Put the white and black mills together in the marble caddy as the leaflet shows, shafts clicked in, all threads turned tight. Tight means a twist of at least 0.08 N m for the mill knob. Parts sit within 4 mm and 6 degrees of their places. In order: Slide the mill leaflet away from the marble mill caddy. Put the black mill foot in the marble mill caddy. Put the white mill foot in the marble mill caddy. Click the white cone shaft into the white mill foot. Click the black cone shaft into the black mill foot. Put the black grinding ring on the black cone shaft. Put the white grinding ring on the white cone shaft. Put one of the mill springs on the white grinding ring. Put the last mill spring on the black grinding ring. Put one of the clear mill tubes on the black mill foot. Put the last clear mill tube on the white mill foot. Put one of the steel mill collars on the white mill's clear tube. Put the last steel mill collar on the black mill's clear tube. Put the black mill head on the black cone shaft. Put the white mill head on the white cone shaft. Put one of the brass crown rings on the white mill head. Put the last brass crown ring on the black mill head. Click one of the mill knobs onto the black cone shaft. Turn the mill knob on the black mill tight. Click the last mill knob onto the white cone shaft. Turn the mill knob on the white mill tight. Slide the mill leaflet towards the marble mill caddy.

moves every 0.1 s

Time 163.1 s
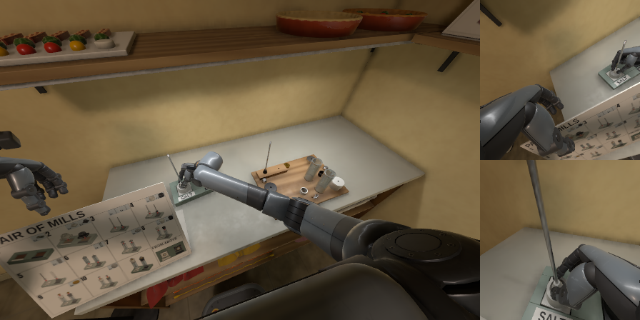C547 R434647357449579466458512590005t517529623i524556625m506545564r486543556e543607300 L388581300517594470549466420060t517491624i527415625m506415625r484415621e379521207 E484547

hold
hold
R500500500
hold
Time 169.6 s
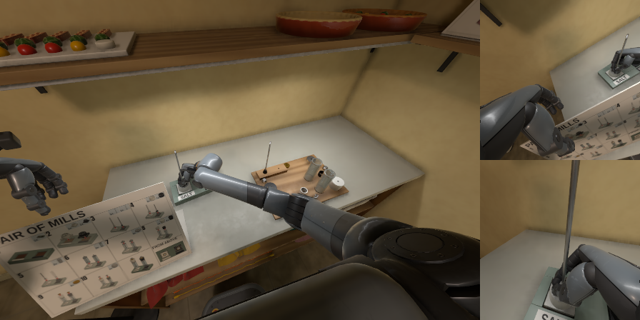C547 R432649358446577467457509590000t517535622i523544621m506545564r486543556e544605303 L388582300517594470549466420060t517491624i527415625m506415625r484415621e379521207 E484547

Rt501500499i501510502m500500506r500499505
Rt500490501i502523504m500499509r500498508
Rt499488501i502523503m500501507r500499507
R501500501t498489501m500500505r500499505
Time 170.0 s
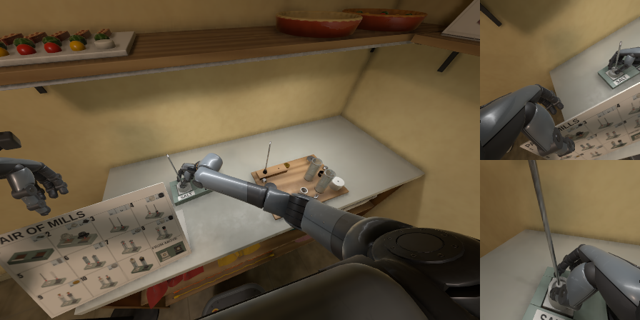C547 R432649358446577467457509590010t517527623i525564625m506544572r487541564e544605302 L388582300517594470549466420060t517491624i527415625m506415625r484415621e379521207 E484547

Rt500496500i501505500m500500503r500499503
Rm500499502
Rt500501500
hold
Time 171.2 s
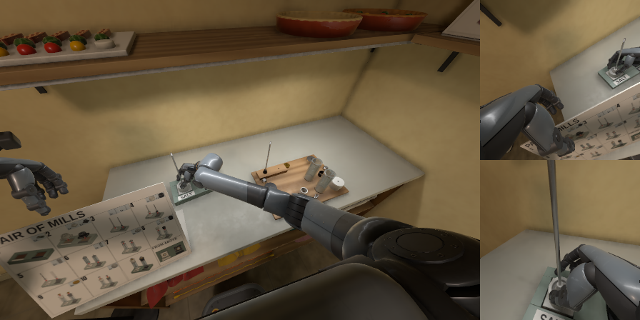C547 R432649358446577467457509590016t516524623i526569625m506544575r487540567e544605302 L388582300517594470549466420060t517491624i527415625m506415625r484415621e379521207 E484547

hold
hold
hold
hold
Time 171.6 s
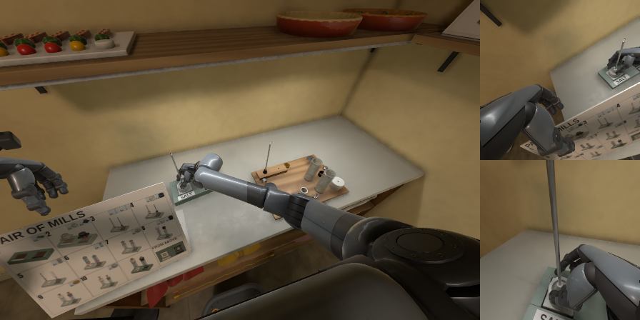C547 R432649358446577467457509590016t516524623i526569625m506544575r487540567e544605302 L388582300517594470549466420060t517491624i527415625m506415625r484415621e379521207 E484547

hold
hold
hold
hold
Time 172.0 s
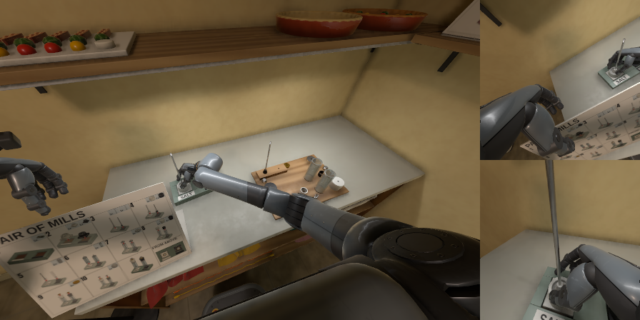C547 R432649358446577467457509590016t516524623i526569625m506544575r487540567e544605302 L388582300517594470549466420060t517491624i527415625m506415625r484415621e379521207 E484547

hold
hold
hold
hold
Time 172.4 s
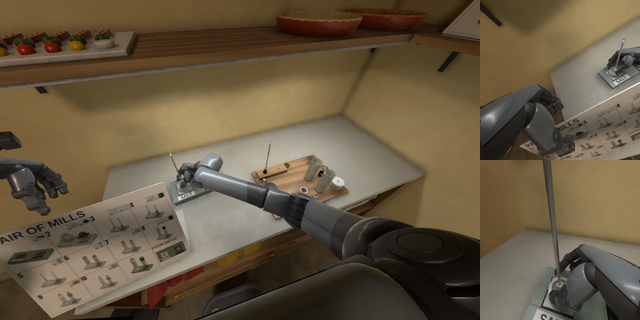C547 R432649358446577467457509590016t516524623i526569625m506544575r487540567e544605302 L388582300517594470549466420060t517491624i527415625m506415625r484415621e379521207 E484547

hold
hold
R501500501502500494500
R503500502505501488500
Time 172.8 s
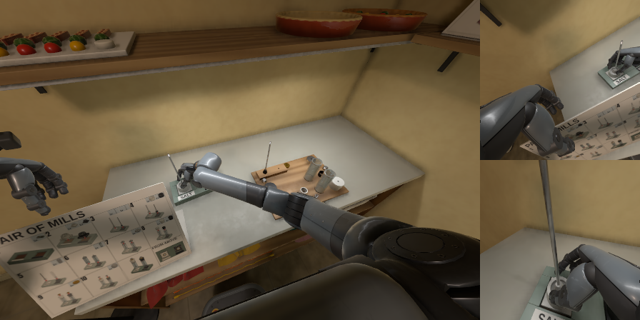C547 R432649359451581469458509590016t517524623i526569625m506544575r487540567e543604303 L387582300517594470550466420060t517491624i527415625m506415625r484415621e379521207 E484547

R502499501506501486500
R501499500506501487500
R501499500507501487500
R501499500506501487500
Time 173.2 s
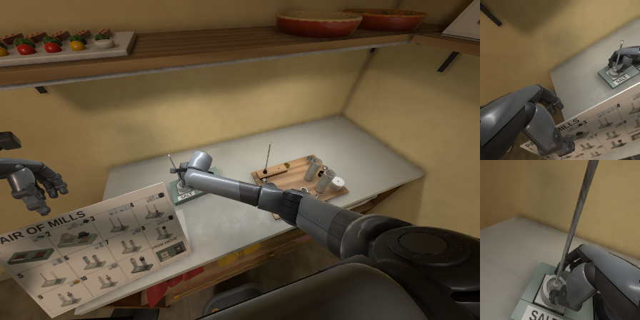C547 R434649359468592478462509592016t517524623i526569625m506544575r487540567e539602305 L388582300517594470549466420060t517491624i527415625m506415625r484415621e379521207 E484547

R501499500504500492500
R500500500
hold
hold
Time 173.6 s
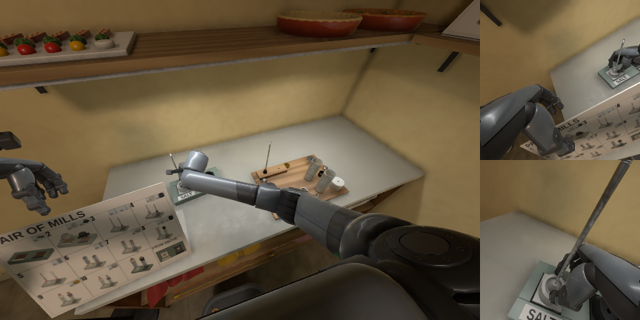C547 R434649359472594480462508592016t517524623i526569625m506544575r487540567e538601305 L388582300517594470549466420060t517491624i527415625m506415625r484415621e379521207 E484547

hold
hold
hold
hold
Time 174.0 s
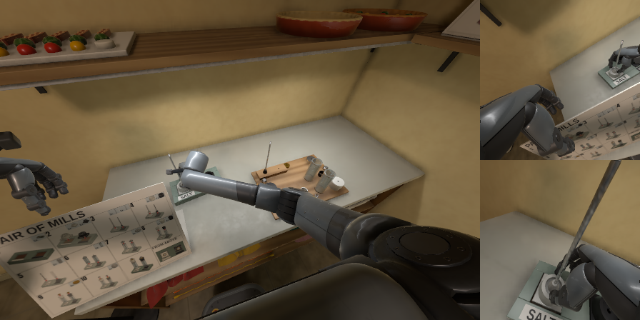C547 R434649359472594480462508592016t516524623i526569625m506544575r487540567e538601305 L388582300517594470549466420060t517491624i527415625m506415625r484415621e379521207 E484547

hold
R500499499
R500499498t501502500i500497500
R500499498t500504500i499495500
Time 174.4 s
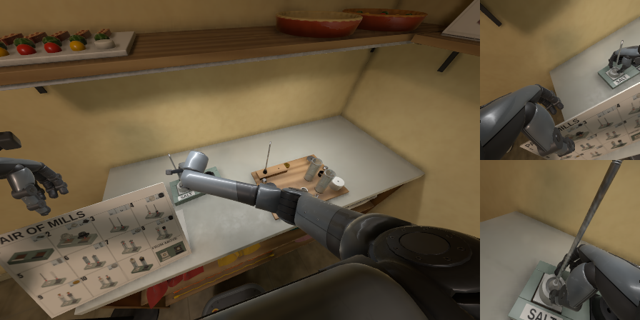C547 R434649359472594480462508592015t517525623i525568625m506544575r487540567e538601305 L388582300517594470549466420060t517491624i527415625m506415625r484415621e379521207 E484547

Rt500504500
Rt500504500i500501500
Rt500503500
Rt500503500
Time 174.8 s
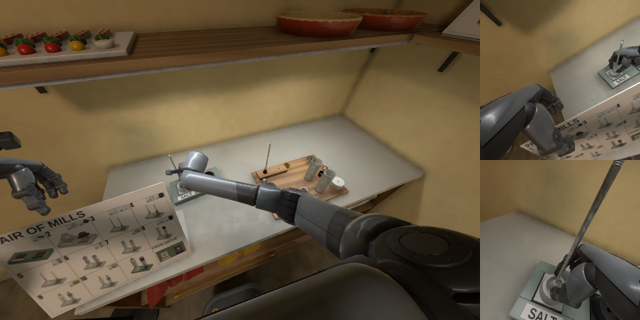C547 R434649359472594480462508592010t517529623i525567625m506544575r487540567e538601305 L388582300517594470549466420060t517491624i527415625m506415625r484415621e379521207 E484547

Rt500504500
Rt500504500
Rt500501499i500497499
Rt501510497i499488497m500500498r500500498
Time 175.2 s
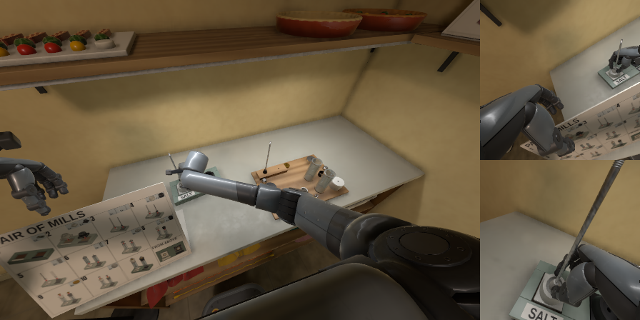C547 R434649359472594480462508592007t517531623i525566624m506544575r487540567e538601305 L387582300517594470549466420060t517491624i527415625m506415625r484415621e379521207 E484547

Rt502520492i498478492m500500497r500500497
Rt503527489i498475489m500500497r500500497
Rm500500497r500500497
Rt505523491i498481491m500500497r500500497
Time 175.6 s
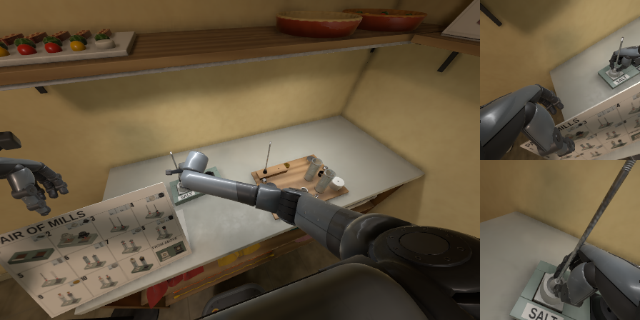C547 R434648359472594480462508592000t513536622i525558623m506544571r487540563e538601305 L388582300517594470549466420060t517491624i527415625m506415625r484415621e379521207 E484547

Rt507525490i498478490m500500497r500500497
Rt508525489m500500497r500500497
Rt509525489m500500497
Ri498478489m500500497r500501497
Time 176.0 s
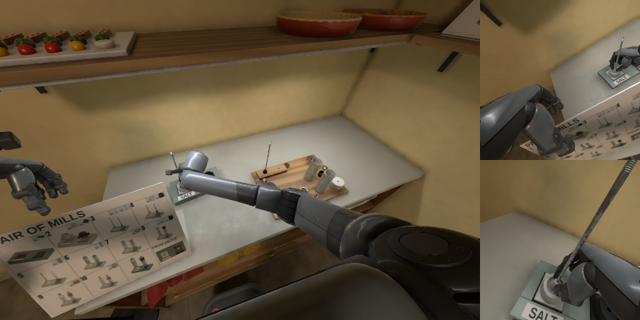C547 R434648359472594480462508592000t513537622i525558623m506544567r487540559e538601305 L387582300517594470549466420060t517491624i527415625m506415625r484415621e379521207 E484547

hold
Rm500500497
R500500500502500498500m500501498r500501499
R499500499504500498500
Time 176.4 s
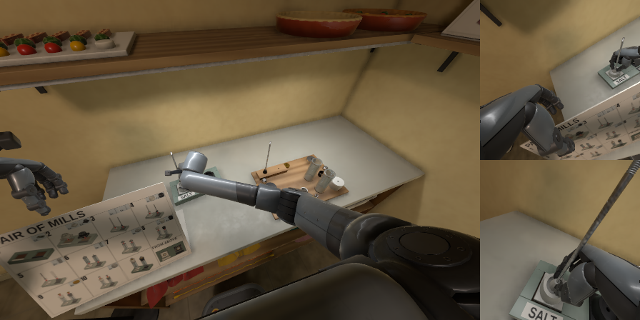C547 R434648359474595482462507592000t513537622i525558623m506544564r487542557e538601305 L387582300517594470549466420060t517491624i527415625m506415625r484415621e379521207 E484547

R499502499503500499500
R500504500t510525489r500501500
R500506500
R500507501
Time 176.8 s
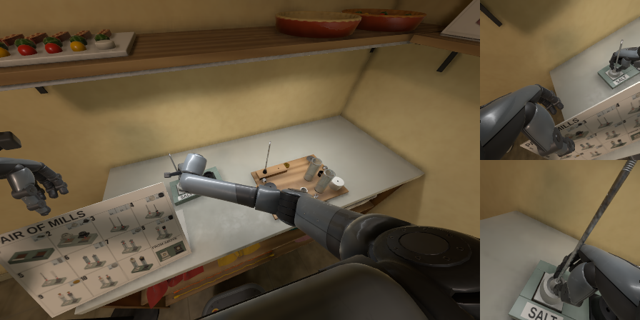C547 R433649359474595484462505592000t513537622i525558623m506545564r486543557e537602305 L387581300517594470550466420060t517491624i527415625m506415625r484415621e379522207 E484547

R500509501500500499500
R500511501
R500513501
R500514501t511525489
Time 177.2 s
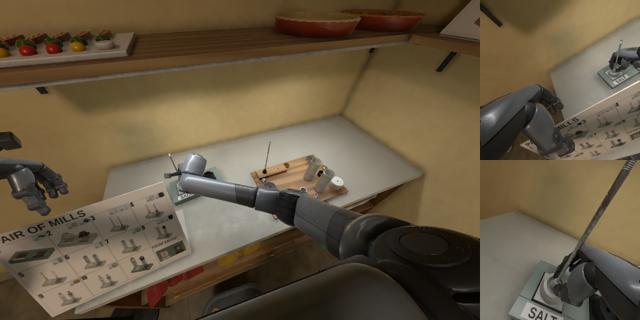C547 R433649359474595484462504592000t514536622i525558623m506545564r486543557e537602306 L387581300517594471550466420060t517491624i527415625m506415625r484415621e378522208 E484547

R500516501t506525489
R500518501499501499500
R500520501
R501521501
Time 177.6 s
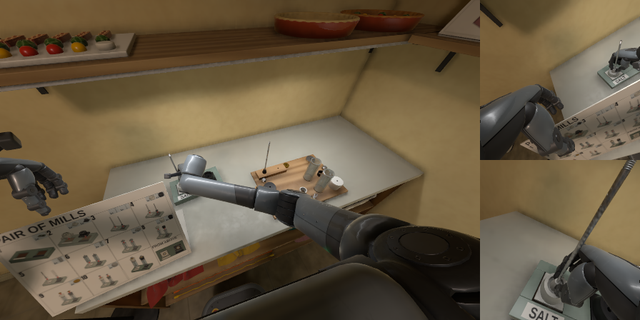C546 R432649360473595485462504592000t513537621i524558623m506545564r486543557e536602306 L387581301517594471550466420060t517491624i527415625m506415625r484415621e378522208 E484547

R501523502
R501525502
R498503504499500500500
hold
